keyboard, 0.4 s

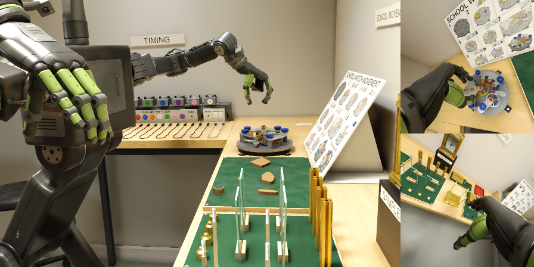R -178 89 472, 0 100 0, 93 0 -36, 96, tips 15 -12 123, 21 106 124, 4 106 125, -13 107 122, -28 104 102. L 190 177 1296, 0 100 0, -98 0 -19, 40, tips 15 -19 124, 24 -74 125, 6 -74 125, -10 -41 66, -21 -39 59. Base. Camera 344, -1 21 98, 100 5 0

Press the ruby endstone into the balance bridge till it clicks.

L> d6 r11 w4 e1 x1
